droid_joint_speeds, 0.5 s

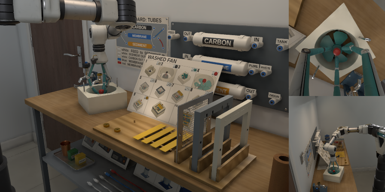R joints 85 43 -103 85 -93 74 150, 552 -186 83, 0 0 -100, 29 96 0, 40, tips 0 -27 199, 23 13 200, -23 13 199. Torso joints 479. Base. Camera -600 -951 513, 86 39 -32, 41 -91 -1

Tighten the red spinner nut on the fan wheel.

[0.02, -0.01, -0.02, 0.01, 0.00, -0.01, -1.84, 0.77, 0.000, 0.000, 0.000, 0.000, 0.000, 0.000, 0.000, 0.000, 0.000, 0.001, 0.000, 0.000, 0.000]
